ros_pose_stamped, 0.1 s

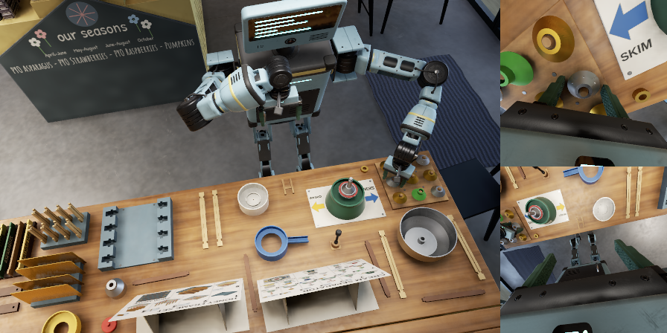R 357 -78 494, 0 0 -100, 0 -100 0, 110. L 409 400 26, 1 0 -100, -70 -71 -1, 68. Base. Camera 1189 -226 1469, -56 2 -83, 15 98 -8
right_pose: {position: {x: 0.3569, y: -0.0778, z: 0.4943}, orientation: {x: -1.000, y: 0.000, z: -0.001, w: 0.001}}
right_gripper: {position: 0.1100}
left_pose: {position: {x: 0.4086, y: 0.4002, z: 0.0264}, orientation: {x: -0.926, y: 0.378, z: -0.003, w: 0.002}}
left_gripper: {position: 0.0677}
base: {forward: 0.0000, left: 0.0000, turn_left: 0.000}

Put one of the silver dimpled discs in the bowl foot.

right_pose: {position: {x: 0.3569, y: -0.0778, z: 0.4943}, orientation: {x: -1.000, y: 0.000, z: 0.000, w: 0.001}}
left_pose: {position: {x: 0.4083, y: 0.4004, z: 0.0263}, orientation: {x: -0.926, y: 0.378, z: -0.004, w: 0.002}}
left_gripper: {position: 0.0544}
base: {forward: -0.0002, left: -0.0002, turn_left: 0.000}
